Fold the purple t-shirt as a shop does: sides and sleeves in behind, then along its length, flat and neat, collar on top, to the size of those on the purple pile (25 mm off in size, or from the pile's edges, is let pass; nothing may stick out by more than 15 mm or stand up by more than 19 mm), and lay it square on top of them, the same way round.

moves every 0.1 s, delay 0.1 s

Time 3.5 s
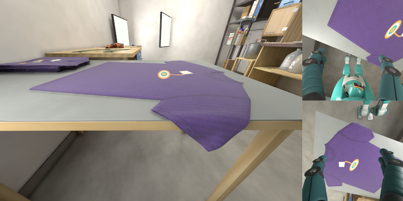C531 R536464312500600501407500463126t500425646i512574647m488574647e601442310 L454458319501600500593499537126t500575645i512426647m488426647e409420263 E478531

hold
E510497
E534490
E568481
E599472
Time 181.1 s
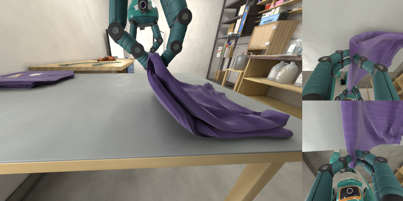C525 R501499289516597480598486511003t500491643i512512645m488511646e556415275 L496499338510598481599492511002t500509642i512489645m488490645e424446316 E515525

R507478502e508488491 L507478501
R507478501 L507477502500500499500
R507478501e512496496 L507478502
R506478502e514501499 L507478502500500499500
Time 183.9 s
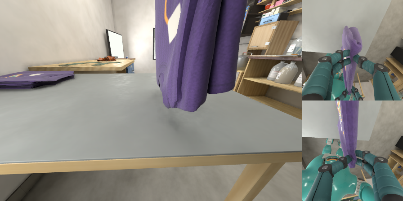C525 R518439299524596484595480523003t500491643i512512645m488511646e559400262 L507439347524596485595480524002t500509642i512489645m488490644e450421309 E515525

R501496501e497496497 L500496500500499500500
R500499501500499500500e498498498
hold
R500500500
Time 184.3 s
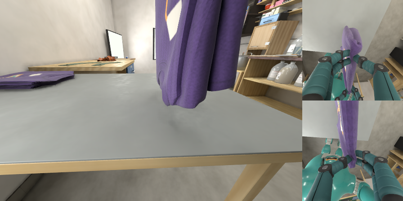C525 R518438300524596484595480525003t500491643i512512645m488511646e558399261 L507438347524596485595480525002t500509642i512489645m488490644e451421308 E515525

hold
hold
hold
hold
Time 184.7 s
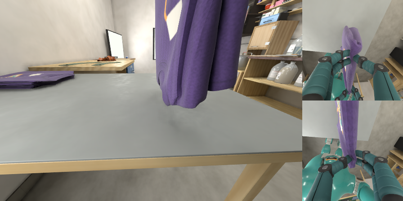C525 R518438300524596484595480525003t500491643i512512645m488511646e558399261 L507438347524596485595480525002t500509642i512489645m488490644e451421308 E515525

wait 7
R501500500 L501500500500499500500
R503500500500499500500
R507500500500497499500 L503500500500498499500
R510500500500496499500 L504499499500496499500
R513500500500495499500 L505499498501494499500
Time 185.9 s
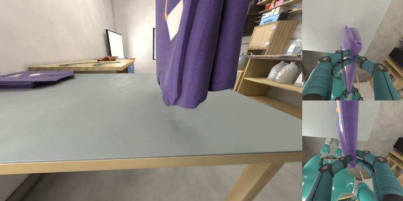C525 R520438300526595485594479527003t500491643i512512645m488511646e560399260 L508438347525596486594480527002t500509642i512489645m488490644e450421308 E515525

R516500501500494499500 L506500497501493499500
R520499501500492499500 L507500497500493498500
R523499501500491499500 L509500496500491498500
R526500501500490499500 L511500495500490499500
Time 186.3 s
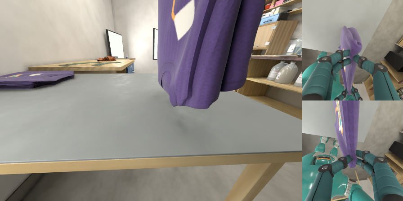C525 R526438300528595487591478535003t500491643i512512645m488511646e565399260 L510438346527596488591478535002t500509642i512489645m488490644e448421308 E515525

R529500501500489499500m500490496 L512499493500489499500
R533500502500487499500 L514499492500487498500
R535500502500486499500e528501489 L515499491500486498500e495494496
R536500502500486499500 L515500490500486499500
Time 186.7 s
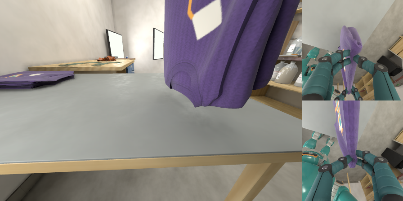C525 R541438301531595493582477552003t500491643i512512645m488511646e578400256 L516438343531595494582476552002t500509642i512489645m488490644e446419308 E515525

R536499501500486498500i500489496 L516500488500486499500
R535499502500486498500 L517500487500486499500
R535500503500486499500t500511495 L517499487500486499500
R534500503500486499500m500490496 L518499486500486499500
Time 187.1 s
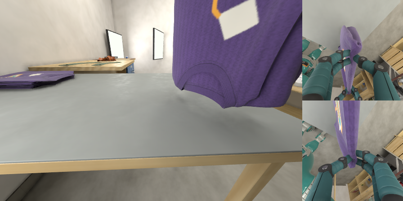C525 R556438302534594500569475568003t500491643i512511646m488511646e590402252 L523438338533595501569476568002t500509642i512489645m488490644e446417306 E515525

R533500502500486499500 L518500485500486499500
R533500502499487499500 L518500485500486499500
R532500502499487499500e520507487 L518499485499487499500
R531499503500487499500e519506486 L519500484499487499500
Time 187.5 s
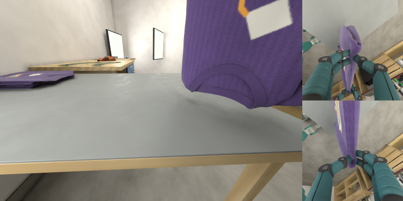C525 R569438303534594506556475579003t500491643i512511646m488511646e598405249 L530438333533594507555475579001t500508642i512490645m488490644e448415305 E515525

R530499503500486499500 L519500483499487499500
R530500502499486499500 L519499482499487499500
R530500502498487499500 L520500481498487499500
R529500501498487499500 L521499480497487500500
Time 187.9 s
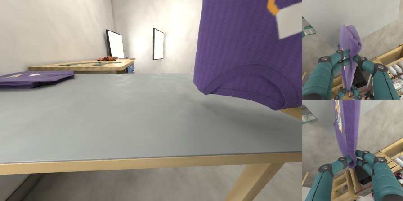C525 R584438305533594512537475590003t500491643i512511646m488511646e608410242 L539438325532594512537476590001t500508642i512490645m488490644e455411301 E515525

R529500501498486499500 L521500479496486500500
R528500500498486499500 L522500478496486500500
R527500500498487499500 L522500478496487499500
R526499500498487499500 L522499477495488499500
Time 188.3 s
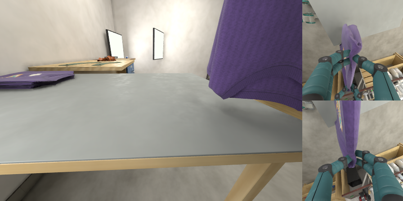C525 R595438305532594515520478595003t500491643i512511646m488511646e613413239 L547438317529595513520481596001t500508642i512490645m488490644e461409298 E515525

R526499499498487499500e509505488 L522499477494488499500
R525500498497488499500 L523500477494488499500
R524500497497488498500 L524500477495488498500
R523499497497489498500 L524500478495489498500
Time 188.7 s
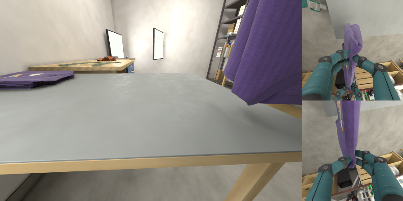C525 R607438305529594518499481598003t500492643i512511646m488511646e618417233 L558438306528595510500490599001t500508642i512490645m488490644e473408291 E515525

R523499497498489498500 L523500478494490497500
R522500496498490498500 L523500478494491497500
R522500495497491497500 L524499479494491497500
R521500494497492497500 L524500479494492497500
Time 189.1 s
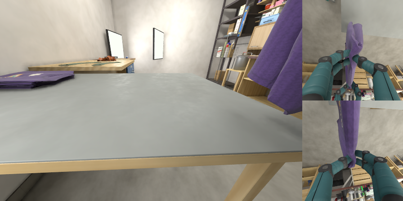C525 R617438303529594519483485597003t500492643i512511646m488511646e621420230 L569438296530595507485498599001t500508642i512490645m488490644e482408285 E515525

R521500493497492498500 L524500480494493497500
R520500493497493498500 L523500480494493496500
R520500493497493497500 L523500480494493496500
R520500492497493496500 L523501480493493495500
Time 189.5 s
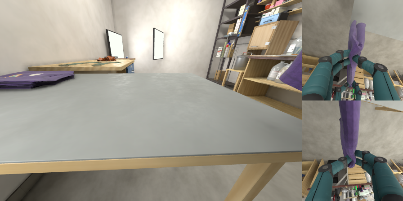C525 R626438300530593518472490595003t500492643i512511646m488511646e623422227 L579438288534594501474508596000t500508642i512490645m488490644e490410280 E515525

R519500491496494496500 L523501479493494495500
R519501490496494496500e503501491 L523501479493495494500
R519501489496494496500 L523501479493495494500
R519500489496495495500 L522501480492495494500
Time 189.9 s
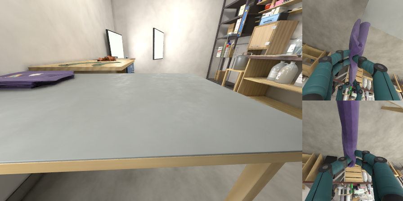C525 R633438297533593517464496593003t500492643i512511646m488511646e624423225 L588438280540591496468518593000t500508642i512490645m488490644e495412276 E515525

R518501489496495495500 L521501480492495494500
R516501489496496496500 L520501482493496493500
R515501489496497496500 L519501482493497493500
R513501490496497496500 L516501485494498494500
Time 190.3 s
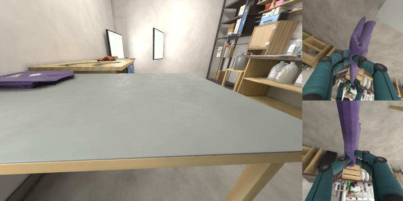C525 R641439292538591514457504590002t500492643i512511646m488511646e626425221 L597439271549587489464531588000t500507642i512490645m488490645e499415274 E515525

R511501492497497496500 L514501487495498495500
R510501493498498497500 L512501489495498496500
R509500493498499497500 L509500490496499496500
R507500494 L507500492497499496500
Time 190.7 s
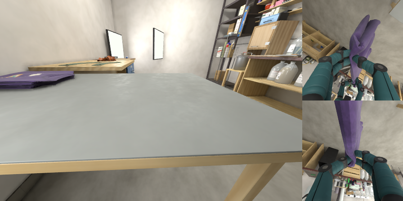C525 R646439288542590512454510588002t500491643i512511646m488511646e627426219 L604439265555582484464541584000t500507642i512490645m488490645e501417273 E515525

R504500496499499498500 L506500494498500497500
R503500497 L504500497498500498500
R502500498499500499500 L503500498
hold
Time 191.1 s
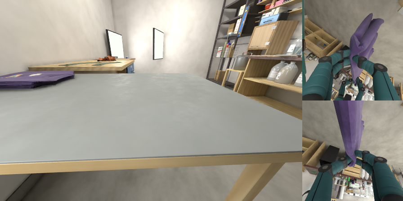C525 R649439286545589511453513587002t500491643i512511645m488511646e628427217 L607439262559579481465546582000t500507642i512490645m488490645e502417273 E515525

hold
hold
hold
hold
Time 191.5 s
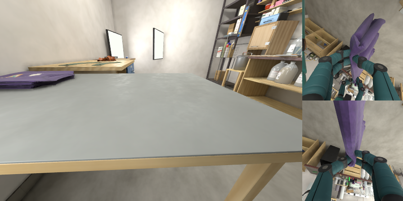C525 R649439286545589510453514587002t500491643i512511645m488511646e628427218 L607439262559579481465546582000t500507642i512490645m488490645e502418273 E515525

hold
hold
B500501502
B502503507
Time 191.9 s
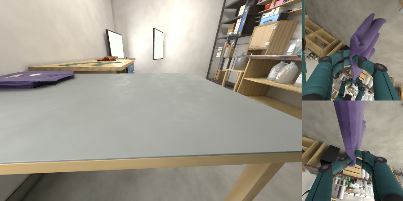C525 R649439286545589510453514587002t500491643i512511645m488511646e628427218 L607439262559579481465546582000t500507642i512490645m488490645e502418273 E515525

B505506516
B507510526
B509514536
B512518544
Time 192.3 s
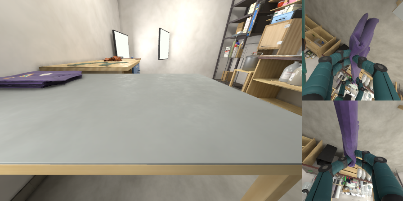C525 R649439286545589510453514587002t500492643i512511646m488511646e627427218 L607439262559579481465546582000t500507642i512490645m488490644e501418273 E515525

B514521551
B515524558
B516526565
B518529571
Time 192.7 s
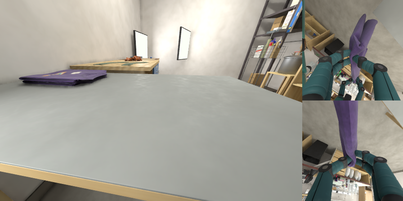C525 R649439286545589510453514587002t500492643i512511646m488511646e627427218 L607439262559579481465546582000t500507642i512490645m488490644e501418273 E515525

B519530574
B519532578
B520533581
B520533582
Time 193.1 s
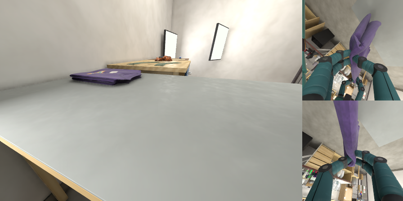C525 R649439286545589510453514587002t500492643i512511646m488511646e629427212 L607439262559579481465546582000t500507642i512490645m488491644e505417271 E515525

B520534582
Lm500520490 B520534582
B520533580
B520531578
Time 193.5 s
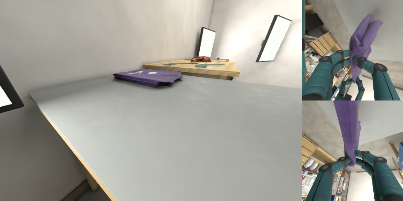C525 R649439286545589510453514587002t500492643i512511646m488511646e627427218 L607439262559578481465546582000t500507642i512490645m488491644e502418273 E515525

B518529573
B517528569
B516526563
Lm500520490 B515523557
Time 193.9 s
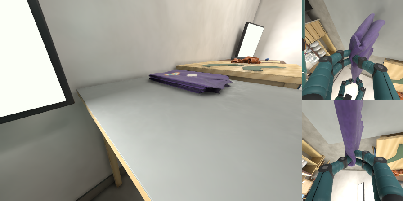C525 R649439286545589510454514587002t500492643i512511646m488511646e628427218 L607439262559578481465546582000t500507642i512490645m488491644e502418273 E515525

B513520550
B511516541
B508512532
B506509523
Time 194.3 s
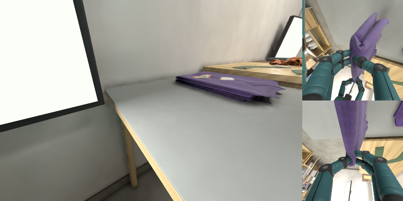C525 R649439286545589510454514587002t500492643i512511646m488511646e628427215 L607439262559578481465546582000t500507642i512491645m488491644e503417272 E515525

B504506515
hold
hold
hold
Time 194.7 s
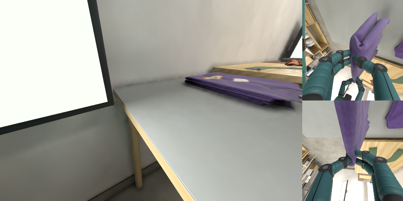C525 R649439286545589510453514587002t500492643i512511646m488511646e628427217 L607439262559578481465546582000t500507642i512491645m488491644e502417273 E515525

hold
hold
hold
hold
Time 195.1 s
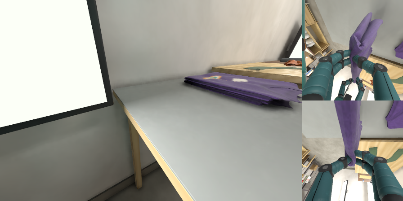C525 R649439286545589510453514587002t500492643i512511646m488511646e628427217 L607439262559578481465546582000t500507642i512491645m488491644e502418273 E515525

hold
hold
hold
hold
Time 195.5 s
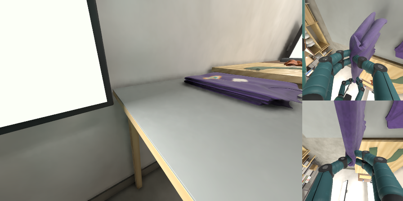C525 R649439286545589510453514587002t500492643i512511646m488511646e628427218 L607439262559579481465546582000t500507642i512491645m488491644e502418273 E515525

E497499
E480493
E450483
L500500500 E415471
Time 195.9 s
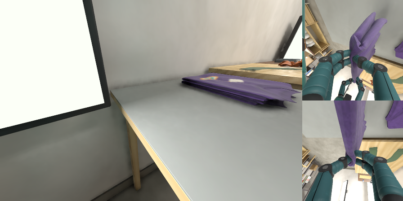C524 R646440292545589512450514585002t500492643i512511646m488511646e628427223 L605440267560579483462546580000t500507642i512491645m488491644e500418273 E513524

E389461
E378457
E385460
E409468
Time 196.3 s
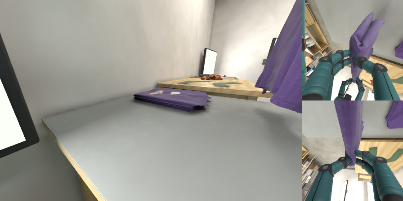C515 R603443349535589530418514555002t500492643i512511646m488511646e617431279 L577443309561578511431546555000t500507642i512491645m488491644e480422268 E487515

E444481
hold
hold
hold
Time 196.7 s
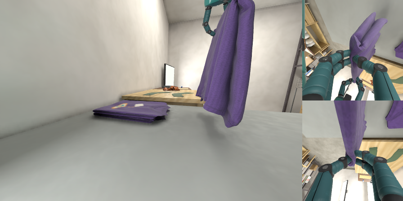C510 R569445371526589538407514533002t500492643i512511646m488511646e600433307 L554445325556579526419546536000t500507642i512491645m488491644e470424262 E472510

hold
hold
hold
hold
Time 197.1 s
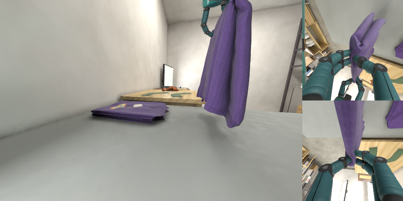C510 R568445372526589538406514532002t500492643i512511646m488511646e600433307 L554445326556579526419546536000t500507642i512491645m488491644e470424262 E472510

hold
hold
hold
hold
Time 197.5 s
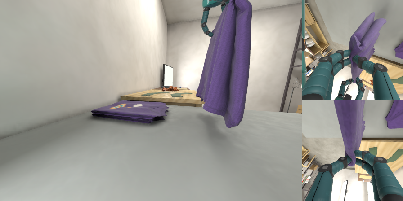C510 R568445372526589538406514532002t500492643i512511646m488511646e600433307 L554445326556579526419546536000t500507642i512491645m488491644e470424262 E472510

hold
hold
R500501501 L500500501
R500501502 L500501502
R501502503501500500500 L501503503501500500500
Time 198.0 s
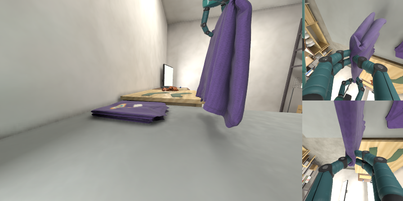C510 R568446372526589538406514532002t500492643i512511646m488511646e599433307 L554445326556578526419546536000t500507642i512491645m488491644e470424262 E472510

R501504505 L501504505
R501505507502500499500 L500505507502499499500
R500506509 L500506509502499499500
R499507510502499499500 L499507510502499499500
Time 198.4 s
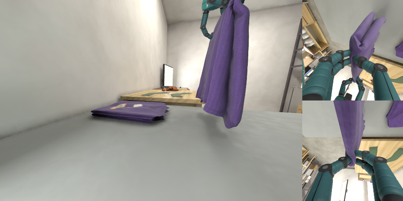C510 R569447374527588539406514533002t500492643i512511646m488511646e600434307 L554447328556578528419546536000t500507642i512491645m488491644e470425263 E472510

R498509511502499499500 L499508511502499499500
R497509510502500500500 L497508510
R496508509 L496509509501500500500
R494508509501500500500 L494509509
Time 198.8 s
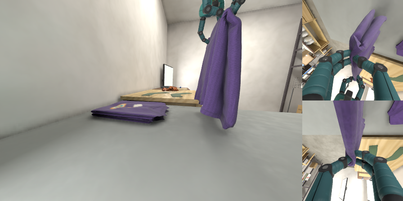C510 R568451379527587542406514532002t500492643i512511646m488511646e599435308 L554450332557576530419546537000t500507642i512491645m488491644e470427264 E472510

R492508508 L492508508501500501500
R490507508500500501500 L490506508501499502500
R488507508 L488506508500499502500
R487507508500499502500 L486507508500499502500
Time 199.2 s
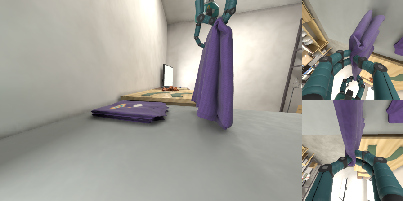C510 R564454383527587542406513533002t500492643i512511646m488511646e596434311 L550454337555577531418544537000t500507642i512491645m488491644e468430266 E472510

R486507508 L485507508500500503500
R485506508500499502500 L485506507500500504500
R485506507499500502500 L485506507499499504500
R485506506499500502500 L485506507500499503500
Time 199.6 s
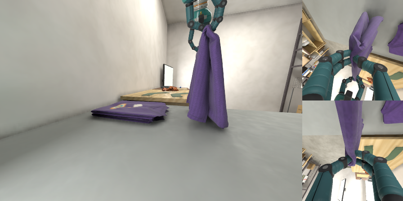C510 R559457386525587542406511532002t500492643i512511646m488511646e593434313 L544457339552579531416541537000t500507642i512491645m488491644e467430267 E472510

R484507506500499502500e490495504 L485507506500499503500
R485508505500499502500 L485507505500499503500
R487507505500500502500 L487507504500500504500
R487508504499500502500 L487508504500500504500
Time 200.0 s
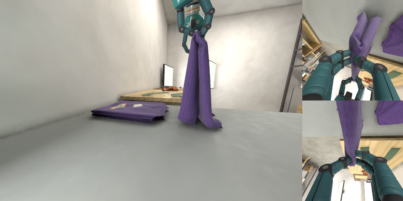C510 R552460388522588541405509531002t500492643i512511646m488511646e589433314 L538460342548582531414537535000t500508642i512491645m488491644e464431268 E472510

R487508504499499502500 L487509504500499504500
R487509504499499502500 L486508504499499503500
R486509504 L487508503499499504500
R487509504499500502500 L487509504500499504500
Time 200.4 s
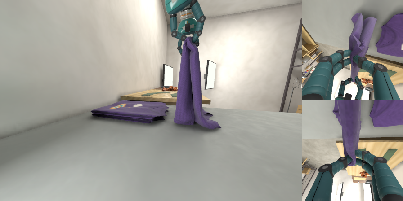C510 R545464390519590540405507530002t500492643i512511646m488511646e585433317 L531464344543585531412532535000t500508642i512491645m488491644e461432268 E472510

R488510504499500502500 L488509504500499504500
R488510504499499502500 L487509504500499504500
R487509504499499502500 L488509504500500504500
R487510504499500502500 L488510504499500504500
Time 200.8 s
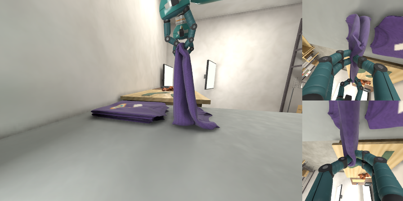C510 R541468392517591539405505530002t500492643i512511646m488511646e582434319 L526468346538587532410528534000t500508642i512491645m488491644e460432269 E472510

R487510504499500502500 L488510504499499505500
R488510504499500502500 L488510503500499505500
R488510504499499502500 L488510503500499504500
R488510504499499502500 L487510504499499504500
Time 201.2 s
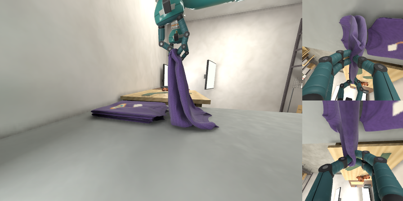C510 R534473394514592537405502530002t500492643i512511646m488511646e578435321 L520472347532590531408521533000t500508642i512491645m488492644e459434270 E472510

R488510504499500502500 L488510504499500504500
R488511503499500502500 L489510503500500504500
R488511503499500502500 L488510503500499504500
R488511503499499502500 L488511503499499504500
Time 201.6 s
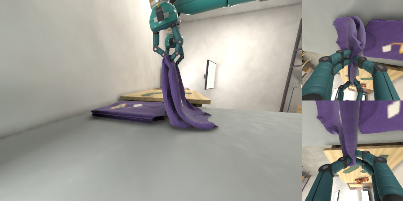C510 R529477395511593536404500529002t500492643i512511646m488511646e574437323 L515477349527591531407516532000t500508642i512491645m488492644e458435270 E472510

R489511504499499502500 L489511504499499504500
R490511504499500502500 L490511504499500504500
R489511504499500502500 L490511503500500504500
R488511503498500502500 L489512503500499504500
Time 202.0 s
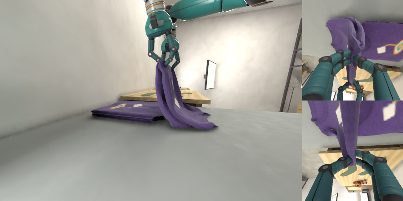C510 R524482397508594534404498529002t500492643i512511646m488511646e571439325 L510482351521593529406511531000t500508642i512491645m488492644e457437271 E472510

R489511503498500502500 L488511504499499504500
R489512503499499502500e492502503 L489512503499499504500
R490512504499499502500 L490512503499500504500
R489511504499500502500 L489511503499500504500
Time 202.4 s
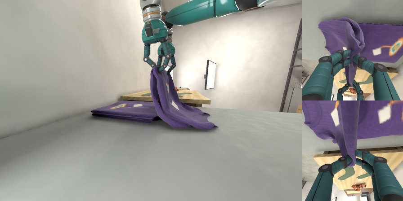C510 R520487398506595532404496528002t500492643i512511646m488511646e567440326 L505487352515595529405506530000t500508642i512491645m488492644e457440272 E472510

R490511503499500502500 L490511503499499503500
R494507502 L494507502500499502500
hold
R500500500
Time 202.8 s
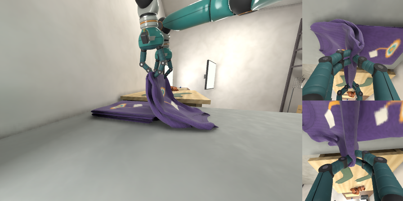C510 R516491399504595531404495528002t500492643i512511646m488511646e565442327 L502491353512595528404503529000t500508642i512491645m488492644e457441273 E472510

hold
hold
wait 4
R499500500 L499500500
hold
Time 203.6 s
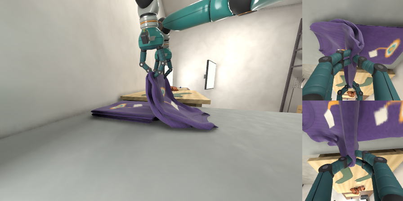C510 R516491400504595531404494528002t500492643i512511646m488511646e565442327 L502491353512595528404503529000t500508642i512491645m488492644e457441273 E472510

R498501500500500501500 L498501501499500501500
R497501501 L497501501
R496501501 L496501502500500501500
R495501501500499501500 L495501502500500502500
